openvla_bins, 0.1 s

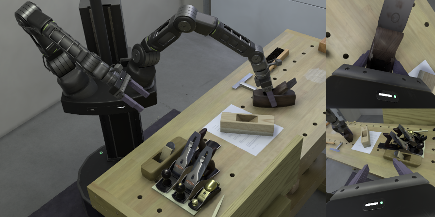R -82 -30 1861, 77 58 27, -21 63 -75, 84. L 505 -46 2097, 41 72 56, -6 63 -77, 69. Camera 1349, -8 -77 -63

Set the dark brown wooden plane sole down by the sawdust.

128 128 128 128 128 128 195 128 128 128 128 128 128 214
